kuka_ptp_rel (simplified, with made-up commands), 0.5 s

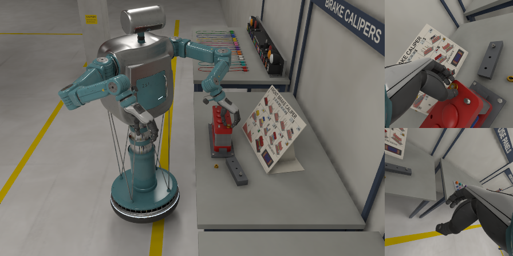R joints 92 62 -60 86 78 -78 11, 578 -392 318, 0 0 -100, 98 17 0, 59, tips 15 10 125, 24 84 125, 6 84 125. L joints 96 20 -95 86 52 -88 97, 596 108 167, 0 0 -100, -88 -47 0, 21, tips 15 -29 124, 24 -65 125, 6 -65 125. Torso joints 301. Base. Camera 1511 -1087 1074, -59 61 -53, 71 70 1

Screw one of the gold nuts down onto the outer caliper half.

R: GRIP(58.7)
L: PTP_REL {A1 -0.25, A2 -0.35, A3 0.05, A4 -0.33, A5 -0.11, A6 -0.57, A7 0.93}
L: GRIP(0.0)
L: SET_thumb({thumb_x 2.0, thumb_y -20.0, thumb_z -7.8})
L: SET_index({index_x -2.0, index_y 9.1, index_z -3.9})
L: SET_middle({middle_x -1.0, middle_y 8.3, middle_z -3.9})
